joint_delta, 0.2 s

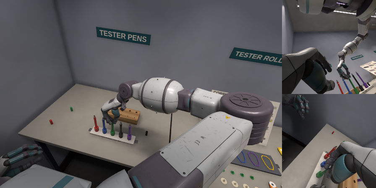R joints 122 47 -112 117 104 -46 -27, 574 -69 982, -1 -12 -99, 3 99 -12, 1, tips 22 47 153, 34 68 154, 9 69 154. L joints -36 9 16 137 147 -50 -123, 292 177 966, 78 -57 -26, -21 15 -97, 30, tips 22 -33 154, 30 -83 155, 6 -84 154. Torso joints 487. Base. Camera 74 -304 1598, 79 13 -60, 23 -97 8

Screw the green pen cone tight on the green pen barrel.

R527513467542373549741499t502514495i498493497m499491496 L500500500501500501501501t500500500i500500500m500500500 B500500500
